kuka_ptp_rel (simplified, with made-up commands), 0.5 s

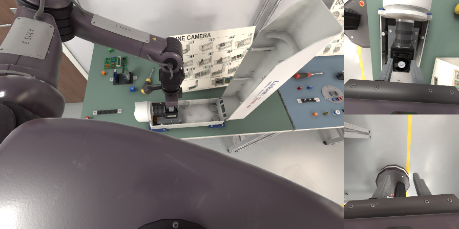R joints 66 137 -100 121 -58 1 -47, 108 -539 1054, -1 0 -100, -87 -50 0, 50. L joints 88 35 -114 107 -67 -8 95, 405 134 993, -1 0 -100, 91 41 0, 37. Torso joints 908. Base. Head 20 66. Camera 109 19 1596, 38 14 -91, 34 -94 0

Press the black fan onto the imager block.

R: PTP_REL {A1 0.00, A2 0.05, A3 0.03, A4 0.10, A5 -0.03, A6 -0.04, A7 0.05}
L: PTP_REL {A1 -0.65, A2 -0.24, A3 -0.21, A4 -0.41, A5 0.49, A6 -0.49, A7 -0.20}
L: GRIP(27.7)
